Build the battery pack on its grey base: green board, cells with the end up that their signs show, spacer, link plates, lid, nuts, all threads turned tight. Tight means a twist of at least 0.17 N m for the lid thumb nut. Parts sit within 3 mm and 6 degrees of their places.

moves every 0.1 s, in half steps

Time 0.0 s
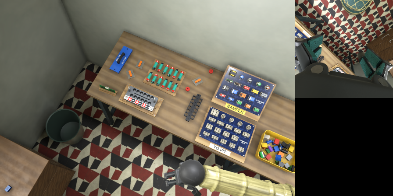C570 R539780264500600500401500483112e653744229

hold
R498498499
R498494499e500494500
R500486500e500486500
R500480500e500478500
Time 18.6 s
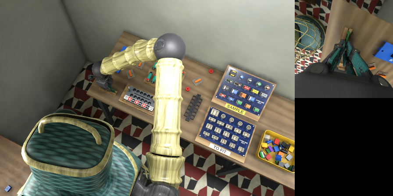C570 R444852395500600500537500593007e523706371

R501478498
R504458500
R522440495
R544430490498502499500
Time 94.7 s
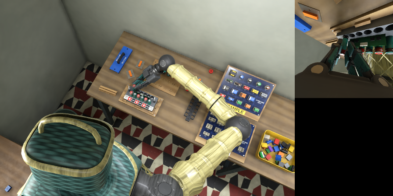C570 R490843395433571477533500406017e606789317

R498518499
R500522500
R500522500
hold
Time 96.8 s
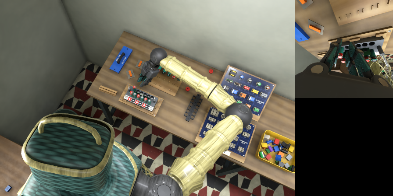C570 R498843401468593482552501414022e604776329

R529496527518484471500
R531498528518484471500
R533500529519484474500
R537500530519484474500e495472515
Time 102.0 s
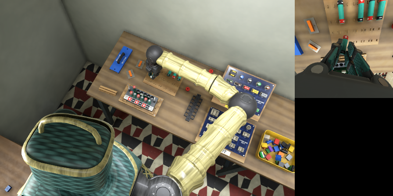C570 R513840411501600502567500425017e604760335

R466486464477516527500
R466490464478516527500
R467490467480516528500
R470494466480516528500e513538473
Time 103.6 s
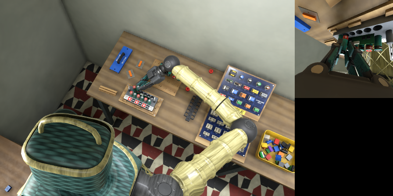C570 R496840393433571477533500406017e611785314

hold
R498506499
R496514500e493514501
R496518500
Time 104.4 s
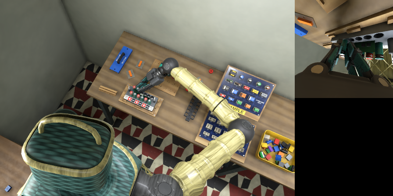C570 R495847393433571476533499406017e609789314

hold
hold
R500502500500500500510
R500502500500500500505
hold
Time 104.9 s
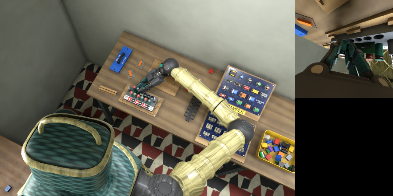C570 R496848393433570476533500406021e609789314

hold
R502492501501498498500
R507482503503496495500
R510478507505494489500
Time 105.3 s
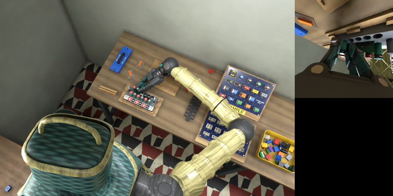C570 R496846393435572476534500406022e610788314

R509484509507490479500
R508490511511486472500
R509490518514484469500e485462542
R512492521514482469500e483462541
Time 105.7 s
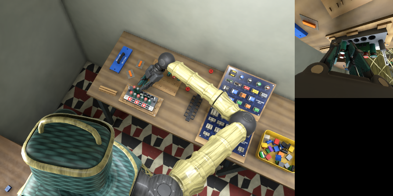C570 R499843396451584477543500410022e608780321

R516494523514482469500
R518496528516484470500
R519496531518484471500
R518496533518484471500
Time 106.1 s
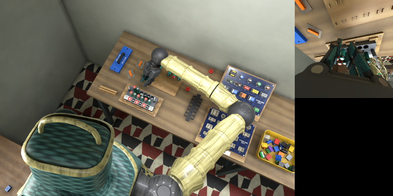C570 R502842401474595483554500416022e605771330

R522498534520484472500
R523500537519484474500
R523502537521484474500e485476524
R523502537523484475500e486480520
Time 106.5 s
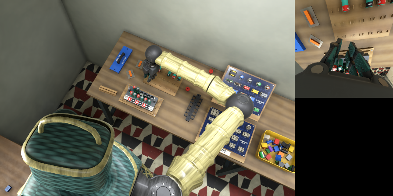C570 R507843409494600495564500423022e601764336

R523504537523482475500e487478518
R523504537523482475500e487476518
R523506537524484476500e489482515
R522508534526484477500
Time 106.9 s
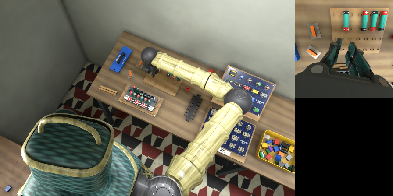C570 R512844416510599510572500431022e599759339

R521508532526484477500
R519508531525484479500
R516510527527484480500
R516510523529484480500
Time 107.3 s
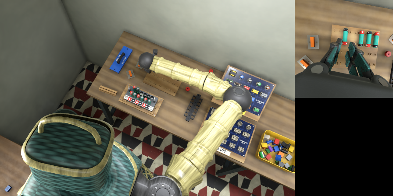C570 R517846424525591533581500441022e598757341

R513510519528482482500
R510510516528482482500
R508512511528484482500
R504512506526486488500
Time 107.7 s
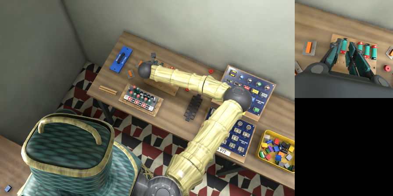C570 R519848428531578555588499452022e598757341

R502508501519490491500
R501504498511494494500
hold
hold
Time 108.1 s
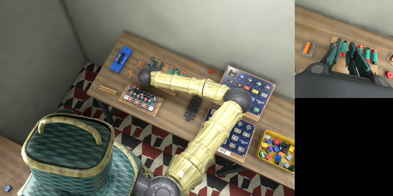C570 R520849428531571564590500456022e599759340

R503514499
R508526497
R508528497
R504524497
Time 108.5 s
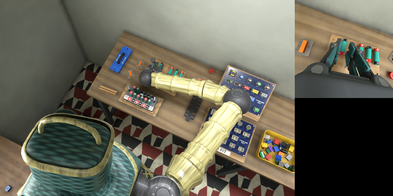C570 R521853428531571563590500456022e599761339

R499522497
R498518499
R500510500
hold
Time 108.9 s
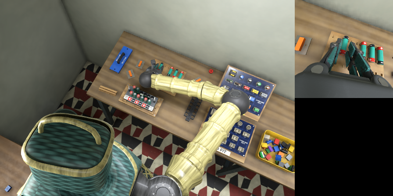C570 R521857427531571563590500456022e598763339

hold
R500500500500500500478
hold
hold
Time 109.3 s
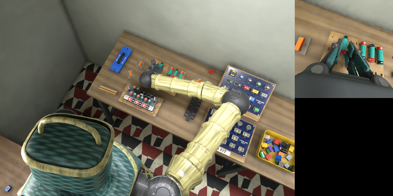C570 R521857427531571563590500456017e598763339

hold
R500492500500502500500
R500478500497502501500
R497470501491506505500
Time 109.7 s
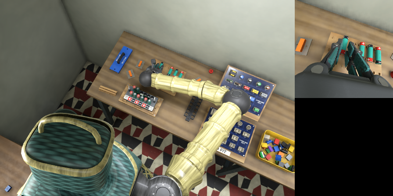C570 R521854427531572562589500455017e598762339

R496474500482510509500
R493478497474514514500
R490480493470516517500e498492504
R488480488472516518500
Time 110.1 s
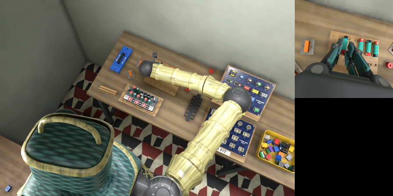C570 R519850426528585544584500446017e598758340

R487480481474516519500
R485478475474516519500
R482478472473518520500
R479480468473518520500
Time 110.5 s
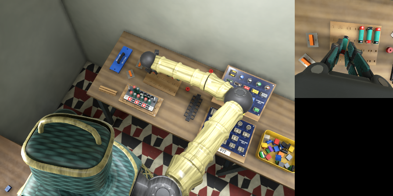C570 R516845421519595523576500435017e599757340

R478482466474516523500
R478482461476516524500
R479484459476516524500
R477486459476516524500
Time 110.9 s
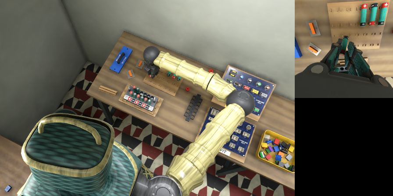C570 R512842414505600506569501428017e601759337

R477486459477516525500
R477486459479516526500e519528474
R480490458478516527500
R480494458478518527500
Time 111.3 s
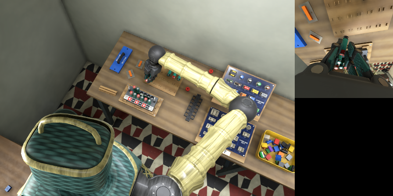C570 R507839404483598489559500419017e605764332

R481494460480518528500
R482496463482516529500
R484498464482516529500
R488502468482516529500
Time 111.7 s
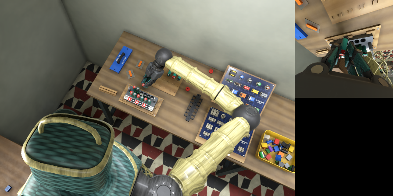C570 R503838396461590479548500412017e610770325

R488504473484516530500
R490506478486516531500e518546451
R493508481487516532500e514550451
R497510488490514526500e511542457
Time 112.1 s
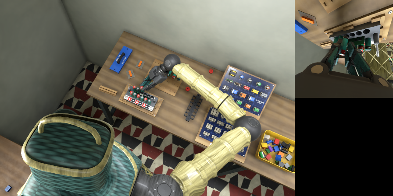C570 R501839391440576476537501407017e613780315

R499508493493510519500
R499506497495508511500
hold
R500500500499500502500
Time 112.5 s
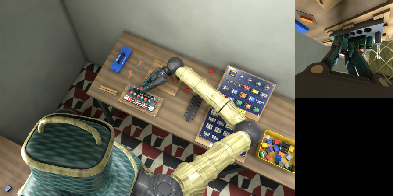C570 R501840391433571477533500406017e614784310

hold
hold
R496506498
R495514497503500499500
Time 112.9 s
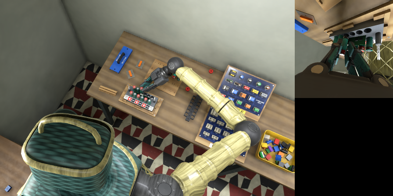C570 R501841390433571477533500406017e614784310

R496520498
R500520500
R500524500
R498526499
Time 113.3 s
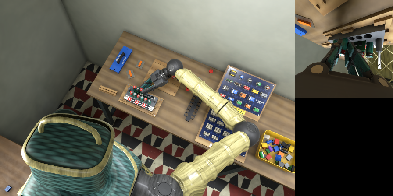C570 R501846390433571477533501406017e613786310

R498518499
hold
hold
R500502500500500500510
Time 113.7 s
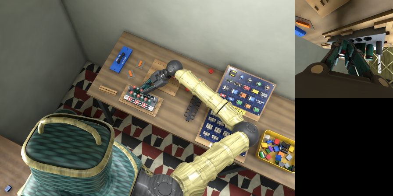C570 R501847390433571477533501406017e613787310

R500502500500500500505
hold
hold
R502492501501498498500
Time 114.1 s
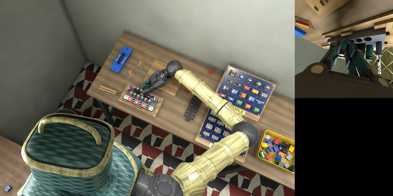C570 R501848390433571477533501406022e613787310

R509482504503498495500
R512478508505494489500
R510484507507488479500e497472525
R509490509511486472500
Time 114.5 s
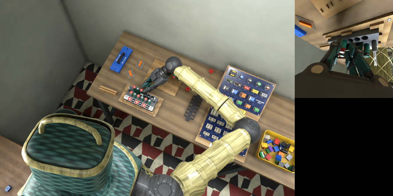C570 R503844392443579477539502408022e613782313

R512492512513484468500
R518492519514484469500
R520494523515484472500
R526494525515484472500
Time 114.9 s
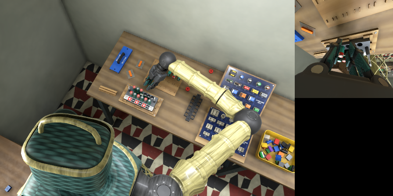C570 R508843396464591481550501414022e612773321

R528496526518484471500
R529498529518484471500
R530498530520484472500e489472524
R532500530520484472500e492476518
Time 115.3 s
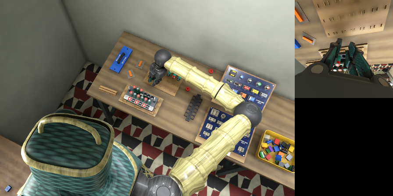C570 R513842401484598490559501419022e610766326

R534502531521482474500
R533502533521482474500
R533502533523484475500
R532504530523484475500
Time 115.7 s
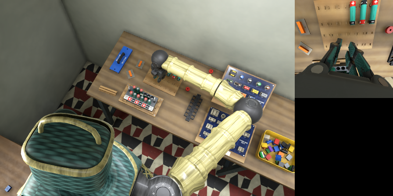C570 R522843409505600507570501429022e609760329

R535506529524484476500
R533508529524484476500
R531508528526484477500
R526508525525484479500
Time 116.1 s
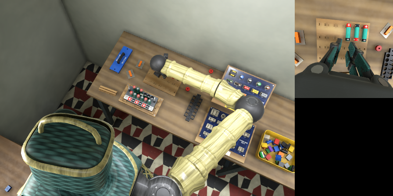C570 R529845416520594526579500438022e609757330

R525508523527484480500e505504494
R524510520529484480500
R519512516528484482500
R514510513528486482500
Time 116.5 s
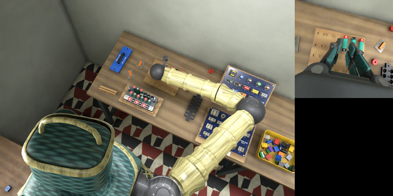C570 R533847419528585545585500447022e610758328

R511512510528486482500
R505512504525486485500
R502508501518490491500
R501504498511494494500
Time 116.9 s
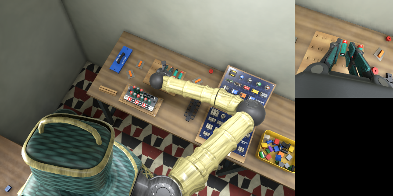C570 R535849421531572561589500455022e611760327

hold
hold
hold
R503514499
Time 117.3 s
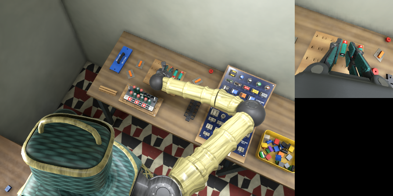C570 R535849421531571563590500456022e611760326

R507526499
R506530496500502500500
R504524497
R501522498
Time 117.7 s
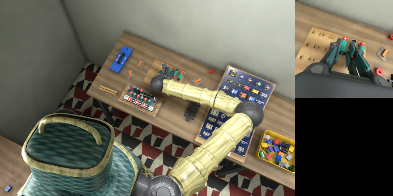C570 R536855420532571563589500455022e611763326

R500518500
hold
hold
R499502502502500501478
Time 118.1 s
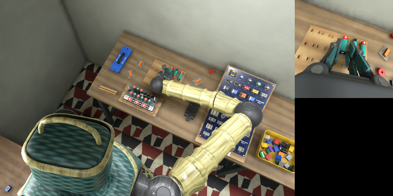C570 R536857420532571563589500455022e610765326

hold
R500500500500500500500
hold
R498492499
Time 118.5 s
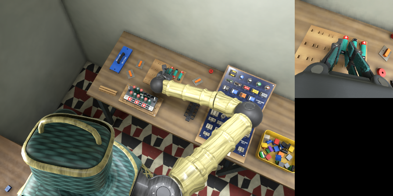C570 R536857420532570564589500455017e610765326

R498478499497502501500
R497470501490506507500
R496474503480510510500
R492480498474514514500
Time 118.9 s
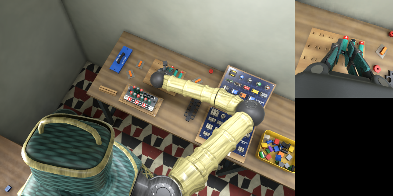C570 R536852420531578554587500450017e611761327

R487480494473516516500
R483478490472516518500
R479478484471516520500
R477478478473516520500e496498505
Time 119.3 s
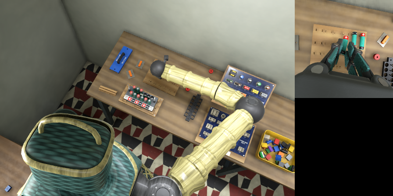C570 R532848418525590536581500442017e609757329

R474480475473516520500
R472482474475516521500
R470482470475516521500
R469482468474516523500
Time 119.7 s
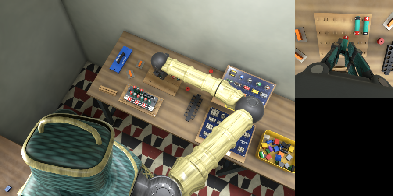C570 R525843411512598513573500431017e609757330

R468484465476516524500
R469484463477516525500
R469486463477516525500e507522485
R469488463477518527500
